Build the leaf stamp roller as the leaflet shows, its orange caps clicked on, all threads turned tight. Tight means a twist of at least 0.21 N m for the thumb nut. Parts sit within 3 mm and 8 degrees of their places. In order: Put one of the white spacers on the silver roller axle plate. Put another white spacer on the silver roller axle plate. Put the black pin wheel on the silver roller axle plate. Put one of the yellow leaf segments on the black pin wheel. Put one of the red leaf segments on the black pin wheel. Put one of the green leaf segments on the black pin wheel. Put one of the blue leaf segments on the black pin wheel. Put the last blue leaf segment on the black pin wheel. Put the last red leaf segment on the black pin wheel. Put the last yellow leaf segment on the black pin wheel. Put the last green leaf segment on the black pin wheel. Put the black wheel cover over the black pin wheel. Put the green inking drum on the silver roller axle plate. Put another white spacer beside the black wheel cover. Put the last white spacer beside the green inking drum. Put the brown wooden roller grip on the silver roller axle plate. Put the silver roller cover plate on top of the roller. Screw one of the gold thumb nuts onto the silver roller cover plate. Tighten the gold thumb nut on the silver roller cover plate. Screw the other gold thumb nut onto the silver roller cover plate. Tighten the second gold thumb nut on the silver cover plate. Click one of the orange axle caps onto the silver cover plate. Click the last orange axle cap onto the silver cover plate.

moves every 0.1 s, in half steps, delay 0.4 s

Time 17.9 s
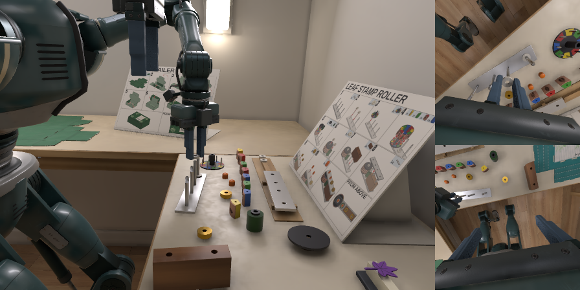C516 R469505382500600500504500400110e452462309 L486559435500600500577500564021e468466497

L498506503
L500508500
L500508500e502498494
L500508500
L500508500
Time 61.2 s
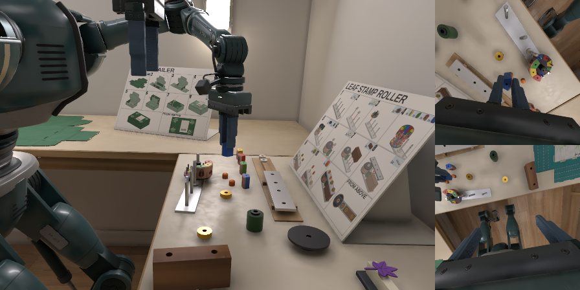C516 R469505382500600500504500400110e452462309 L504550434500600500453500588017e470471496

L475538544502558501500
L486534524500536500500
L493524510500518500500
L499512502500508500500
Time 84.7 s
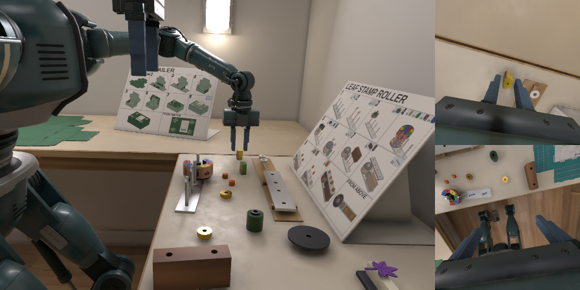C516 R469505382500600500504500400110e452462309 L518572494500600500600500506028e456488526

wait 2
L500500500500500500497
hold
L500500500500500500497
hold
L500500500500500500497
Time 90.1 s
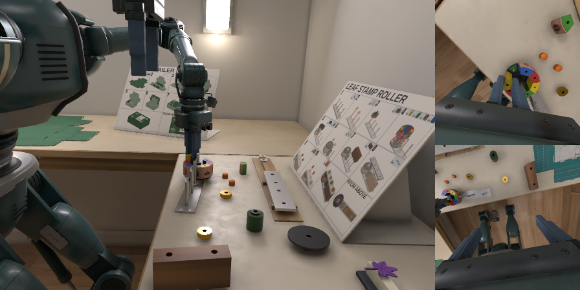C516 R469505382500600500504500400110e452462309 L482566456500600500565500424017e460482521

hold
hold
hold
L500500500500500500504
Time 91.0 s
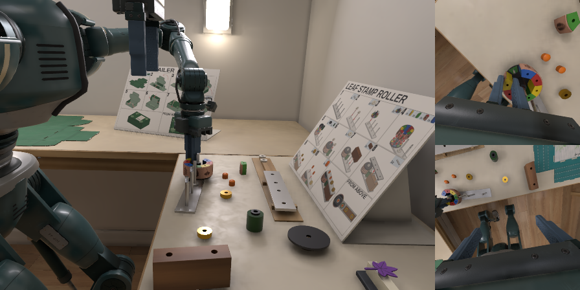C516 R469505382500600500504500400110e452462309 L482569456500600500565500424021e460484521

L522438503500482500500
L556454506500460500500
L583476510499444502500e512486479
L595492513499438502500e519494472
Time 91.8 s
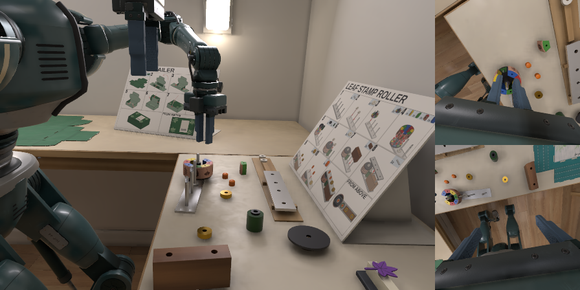C516 R469505382500600500504500400110e452462309 L493555457500600500583500443021e459478520

L537536506501468498500
L519530503499482497500
L509518501499492497500
hold
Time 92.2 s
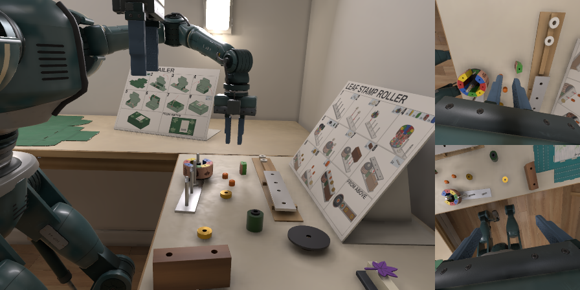C516 R469505382500600500504500400110e452462309 L512557461499600500599501486021e465480513

hold
hold
hold
L502512501500500500507
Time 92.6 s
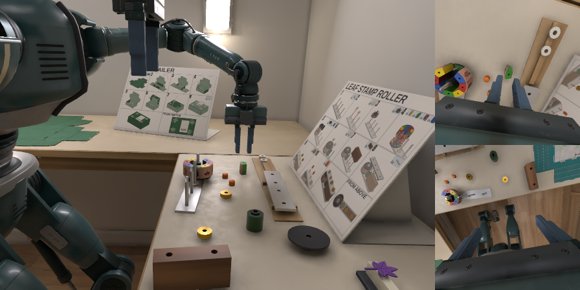C516 R469505382500600500504500400110e452462309 L518564461500600500600500502021e467484511

L502524501
L500532500
L500534500
L500528500
L500520500
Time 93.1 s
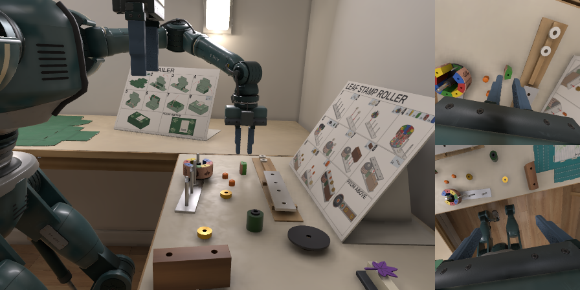C516 R469505382500600500504500400110e452462309 L518564462500600500600500502024e467484511

hold
hold
hold
L500500500500500500497
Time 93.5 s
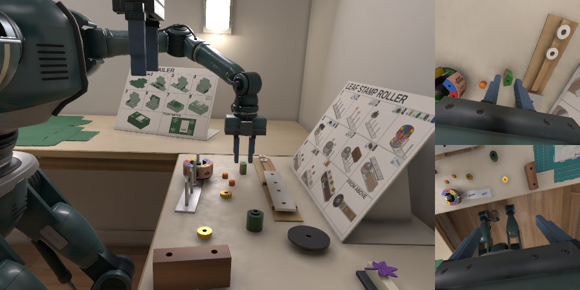C516 R469505382500600500504500400110e452462309 L518571462500600500600500502028e468488510

hold
L500500500500500500497
hold
L500500500500500500497
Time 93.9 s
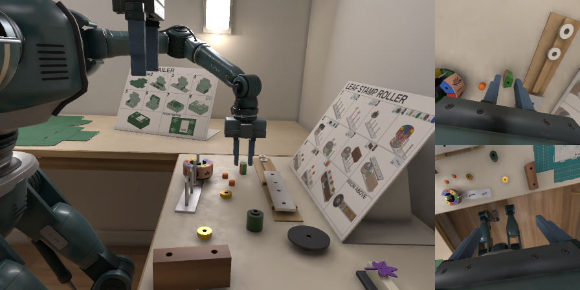C516 R469505382500600500504500400110e452462309 L518572462500600500600500502028e468489510

hold
L500500500500500500497
hold
L500500500500500500497
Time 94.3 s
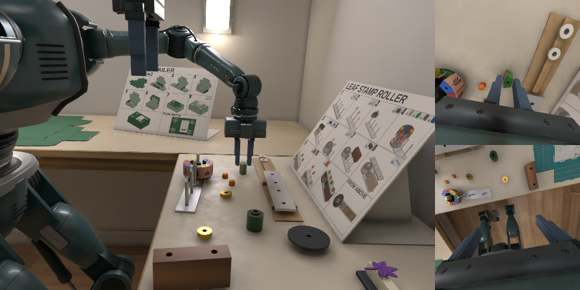C516 R469505382500600500504500400110e452462309 L518572462500600500600500502019e468489510

hold
L500494500500500500497
L500482500
L500462500500504500500
L500438500500512500500
L494426501500534500500
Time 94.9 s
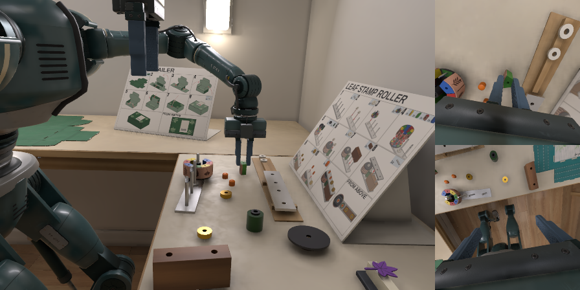C516 R469505382500600500504500400110e452462309 L518572462500600500600500502017e468489510

L484424499500564500500e485462514
L466436496502584501500e482466519
L446454495502590501500e479478527
L431472495500590500500e475484534
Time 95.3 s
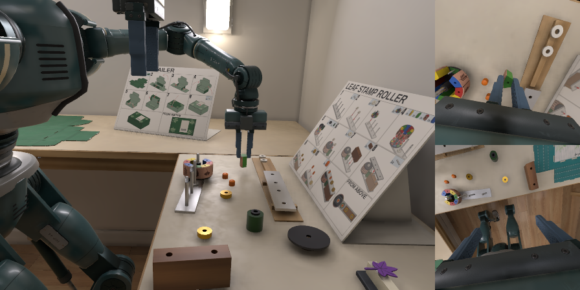C516 R469505382500600500504500400110e452462309 L518565462500600500600500498017e467485511

L424488492500590500500
L424502492502590501500
L425514493502590501500
L434524494500582500500
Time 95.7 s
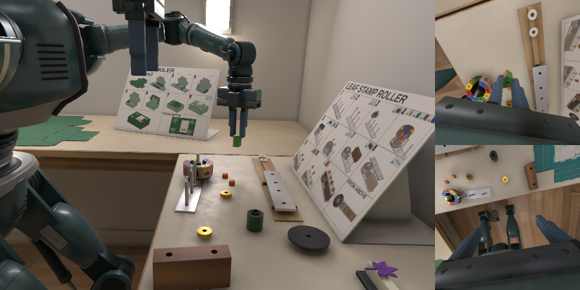C516 R469505382500600500504500400110e452462309 L511551461500600500584500446017e463478515

L451534494500570500500e495512511
L471534497502550501500
L487526498502528501500
L494516498499512502500
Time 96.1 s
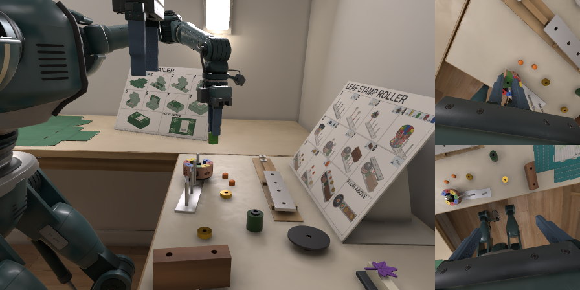C516 R469505382500600500504500400110e452462309 L495550459500600500532500405017e458478522

L498508499499504502500
L500504500500502500500
hold
hold
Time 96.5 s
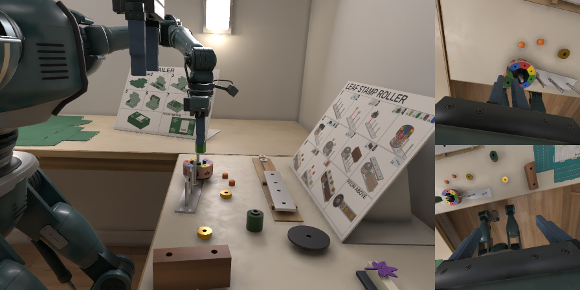C516 R469505382500600500504500400110e452462309 L488557458500600500494500400017e458481523

hold
L500502500
L502506501
L502510501500498500500
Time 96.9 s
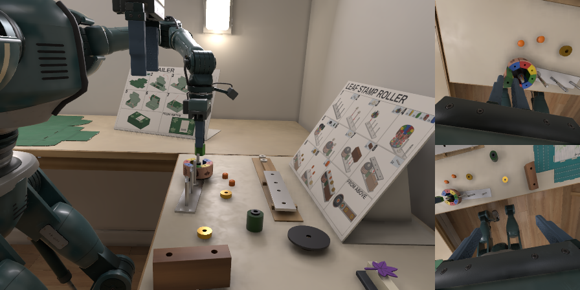C516 R469505382500600500504500400110e452462309 L487558458500600500491500400017e458481523

L500512500
L498512499
L499510497
L499510497
L499510497
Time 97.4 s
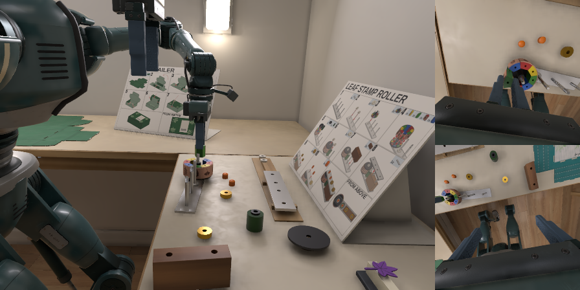C516 R469505382500600500504500400110e452462309 L488560458500600500492500400017e458482523

L499510497
L501510498
L500510500
L500510500
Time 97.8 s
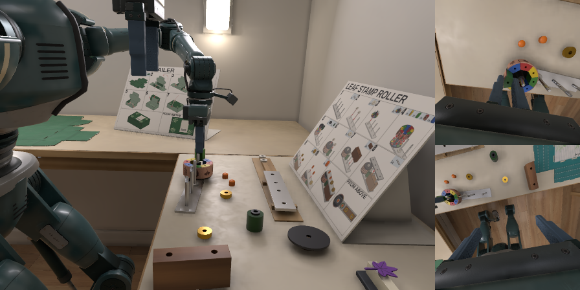C516 R469505382500600500504500400110e452462309 L487562457500600500492500400017e459483523

L500510500
L500510500
L500510500
L500510500
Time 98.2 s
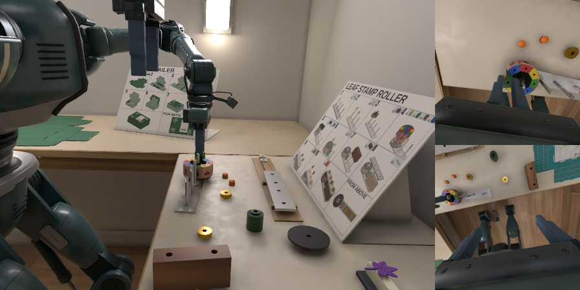C516 R469505382500600500504500400110e452462309 L487564457500600500492500400017e459484522

L500506500
L500502500
hold
hold
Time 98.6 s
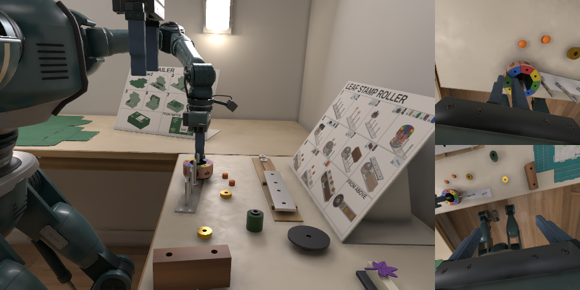C516 R469505382500600500504500400110e452462309 L487566457500600500492500400017e460485522

R516500498500500500474 L500500500500500500504
R536502497 L500498500
R565504493500498500500 L500488500
R590506491500496500500 L501472503
R609514489500496500500e529512525 L499450512500492500500
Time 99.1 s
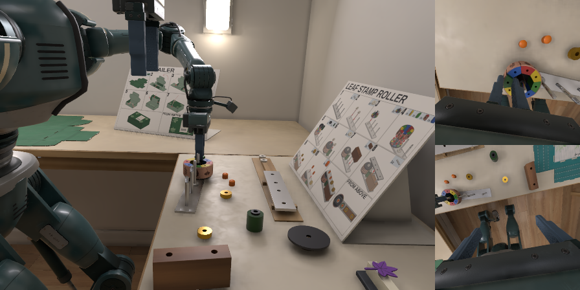C516 R470505382500600500504500400110e452462309 L487567457500600500492500400017e460486522

R616520489500496500500e533514530 L500436529500482500500
R619528489e535516534 L500448565500466500500
R616538489498496499500 L497472597499452502500e432492565
R610550490 L499486613499446502500e422504568
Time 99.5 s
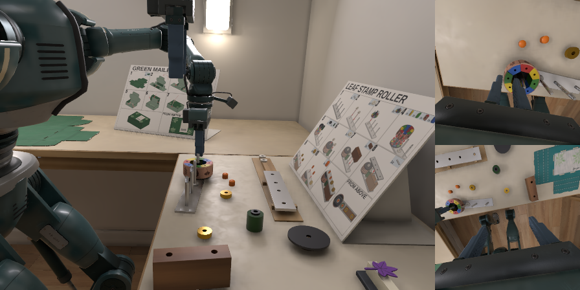C516 R485506380499600500505500400084e456464311 L487563458500600500493500400021e459485522

R605562491499496497500 L498488617500444500500e420510562
R596574490501496498500 L498490614500446500500e417514555
R588584492501496498500 L498490614500446500500e421516546
R574594494499496497500 L499492613502446501500
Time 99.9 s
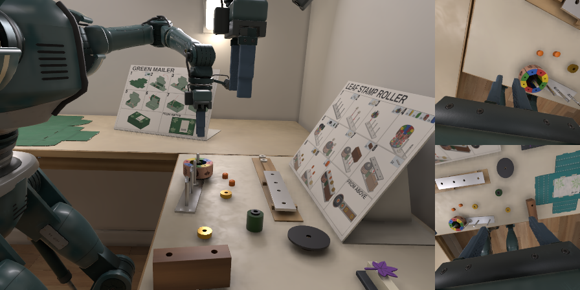C516 R510513378499600500508500400084e463468318 L487553473500600500521500402021e449481532

R562604494499496497500 L500490611502448501500
R549612495 L499492598500454500500
R538614497501496498500 L499492579500464500500
R526604498 L499494555502476501500
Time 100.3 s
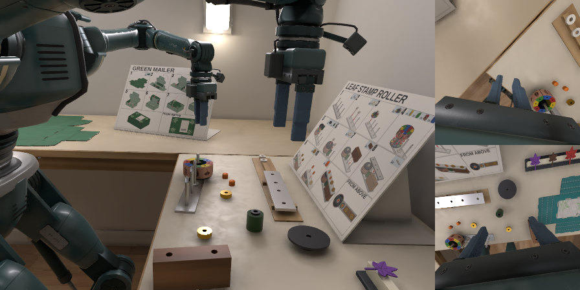C516 R530530377499600500511500401084e471476327 L486551498500600499558499419021e431484544

R517588500498498499500 L499496533502488501500
R510564500 L499500516
R504540501
R501516498501500498500 L500500500501500498500
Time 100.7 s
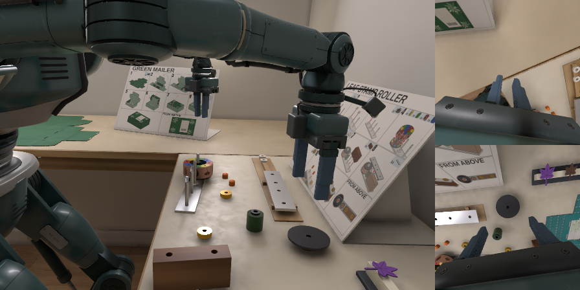C516 R539553376499600500514500401084e476488334 L485549517500600499580500441021e419488549

R500506500
hold
hold
R500512500
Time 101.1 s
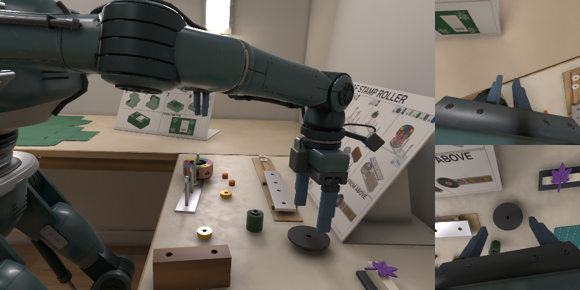C516 R541565376500600499514500401084e478496338 L485549520499600500582500443021e417488549

R501526498
R501538498
R503540499
R502532501
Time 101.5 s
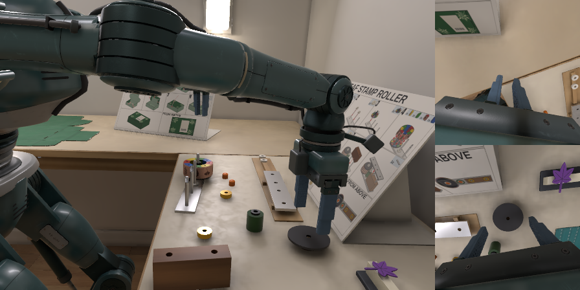C516 R541566376500600500514500401084e477496338 L485549520500600500582500443021e416488550

R500520500
R500510500
hold
hold
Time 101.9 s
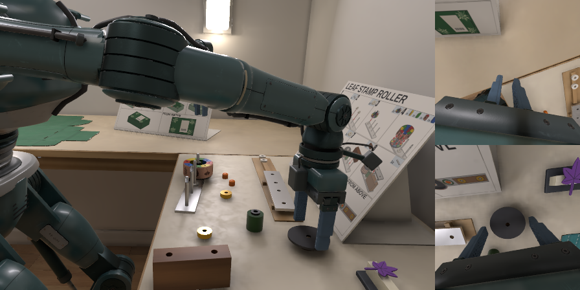C516 R541573376500600500514500401084e478500339 L485549520500600500582500443021e416488550

hold
R500498500500500500495
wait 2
R501500498500500500495
hold
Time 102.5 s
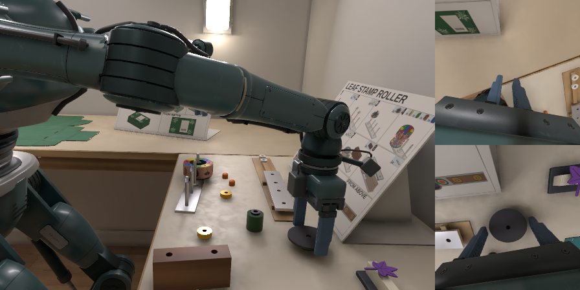C516 R541575376500600500514500401084e478501340 L485549520500600500582500443021e416488550

R500500500500500500495
hold
hold
R500494500
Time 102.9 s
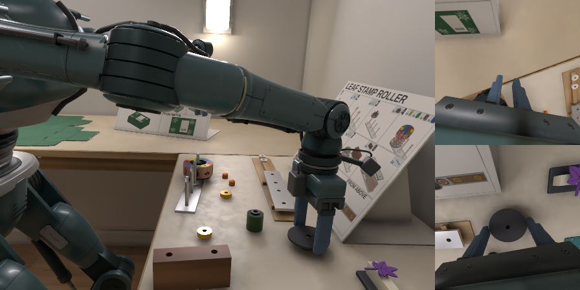C516 R541575376500600500514500401074e478501340 L485549520500600500582500443021e416488550

R500482500500500500495
R499460502500498500500
R498432503500496500500
R484418520500494500500
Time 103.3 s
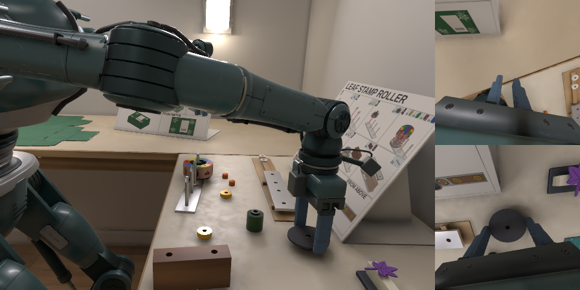C516 R541575376500600500514500401073e478501340 L485549520500600500582500443021e416488550

R462422552500492500500
R443444580500490500500e501458503
R431472598499488502500
R425492604499488502500
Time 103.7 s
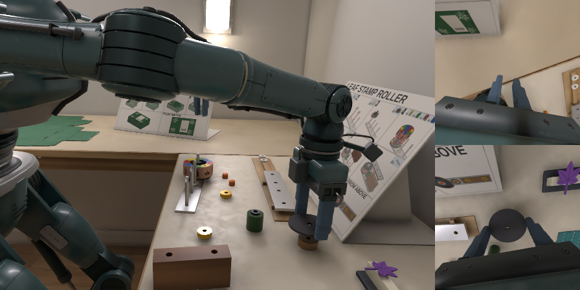C516 R541567376500600500516500401072e478497338 L485549520500600500582500443021e416488550

R425500604502490501500
R428500603502490501500
R425500607500490500500
R427500605500490500500
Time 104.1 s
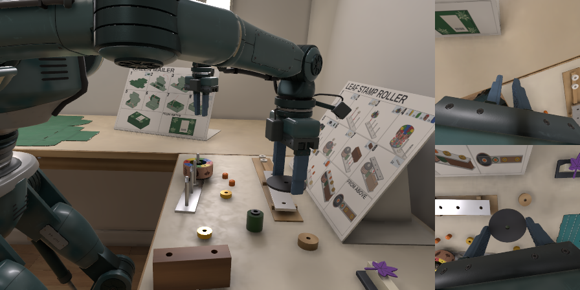C516 R530555391501600500523499403072e477488338 L485549520500600500582500443021e416489550

R425500607502488501500
R428500603502490501500
R427502605500490500500e501496580
R433506595500490500500e497494580
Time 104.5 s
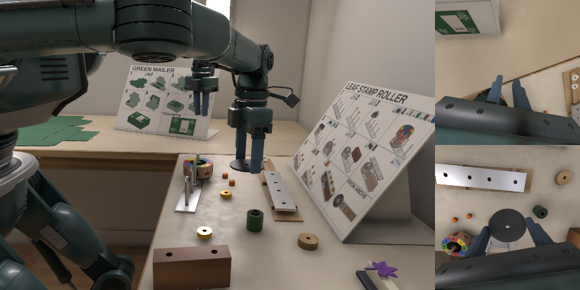C516 R514554413500600499530499405072e479487347 L485549520500600500582500443021e416489550

R443512580500492500500e495504569
R458518559500494500500e494512552
R476518535
R488514518
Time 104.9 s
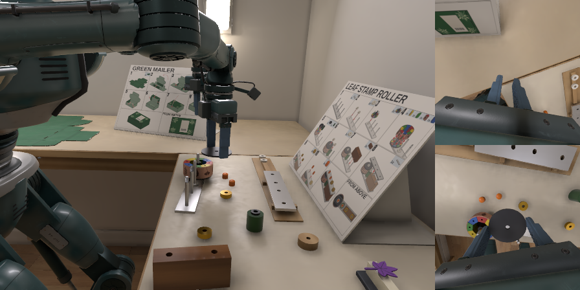C516 R497554436500600500538500407072e480487363 L485549520500600500582500443021e417489550

hold
hold
hold
hold
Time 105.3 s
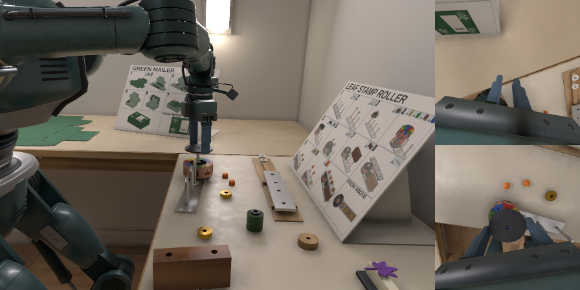C516 R487558449500600499542499409072e479488375 L485549520500600500582500443021e416489550

R500500500
R500504500
R502506501
R502508501
R502510501
R500510500
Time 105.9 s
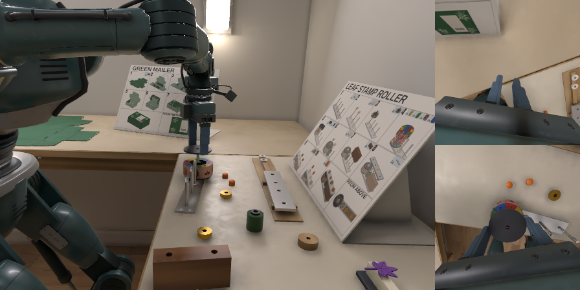C516 R487558450500600500542500409072e479489376 L485549520500600500582500443021e416489550

R500510500
R500510500
R500510500
R500510500
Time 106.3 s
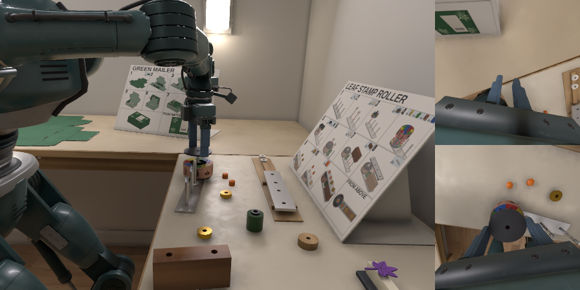C516 R487560450500600500542500409072e479490376 L485549520500600500582500443021e416489550

R500510500
R500510500
R500510500
R500510500
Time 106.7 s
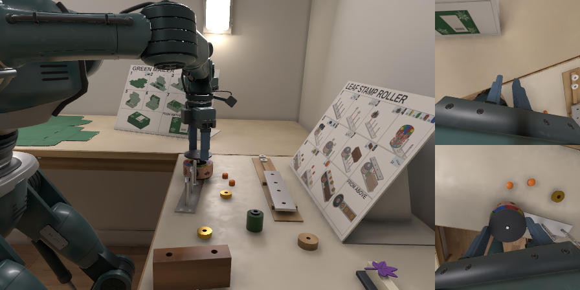C516 R487562450500600500542500409072e479491376 L485549520500600500582500443021e416489550

R500510500
R500510500
R500508500
R500506500
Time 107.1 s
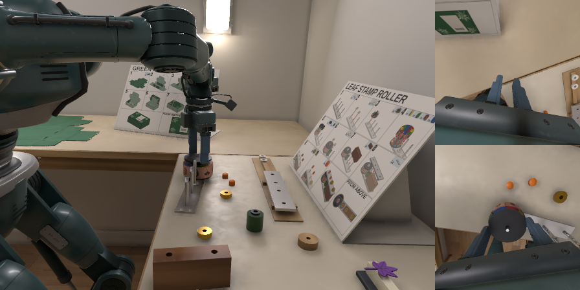C516 R487564450500600500542500409072e479492377 L485549520500600500582500443021e416489550

hold
hold
R500500500
hold
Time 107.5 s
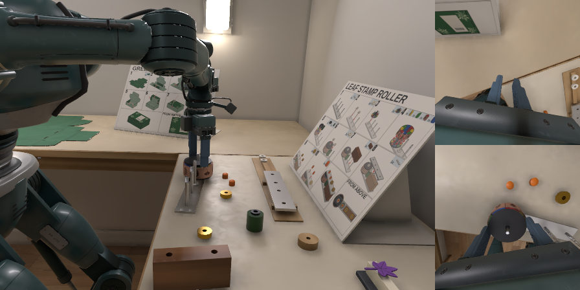C516 R487566450500600500542500409072e479493377 L485549520500600500582500443021e416489550

R500500500500500500510
hold
hold
hold
R500494500
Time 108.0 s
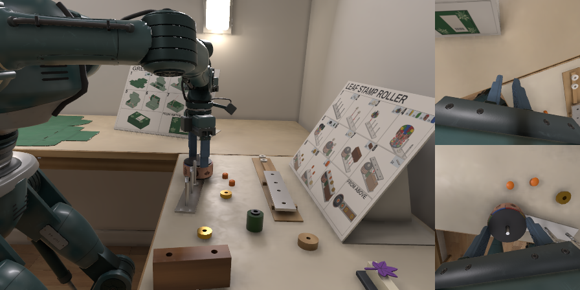C516 R487567450500600500542500409072e479494377 L485549520500600500582500443021e416489550

R500482500
R502460497500504500500
R505438489500514500500
R516440465500534500500
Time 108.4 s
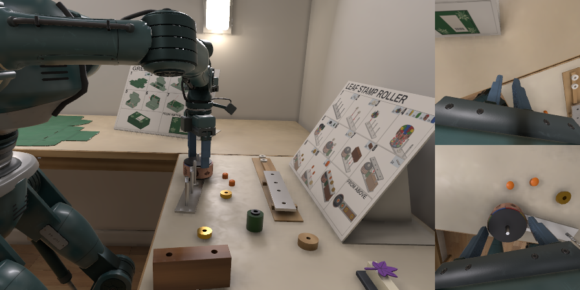C516 R487567450500600500542500409082e479494377 L485549520500600500582500443021e416489550

R533464430500560500500
R543488404500576500500
R549498395500584500500
R549500395500586500500
